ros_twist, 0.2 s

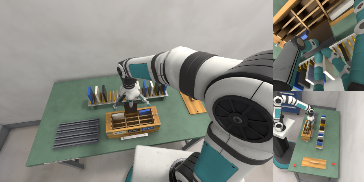R 386 274 241, -1 -1 -100, 97 25 -1, 11, tips 0 -13 146, 90 -29 145, 8 11 146, -8 12 146, -100 -33 140. Base. Camera 16 197 826, 61 7 -79, 12 -99 0

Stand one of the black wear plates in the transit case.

twist: {linear: {x: -0.001, y: 0.000, z: -0.123}, angular: {x: 0.00, y: 0.00, z: -0.02}}
gripper: {position: 0.000}
thumb: {thumb_x: 0.000, thumb_y: 0.000, thumb_z: 0.000}
index: {index_x: 0.000, index_y: 0.000, index_z: 0.000}
middle: {middle_x: 0.000, middle_y: 0.000, middle_z: 0.000}
ring: {ring_x: 0.000, ring_y: 0.000, ring_z: 0.000}
little: {little_x: 0.000, little_y: 0.000, little_z: 0.000}
cmd_vel: {linear: {x: 0.000, y: 0.000}, angular: {z: 0.00}}
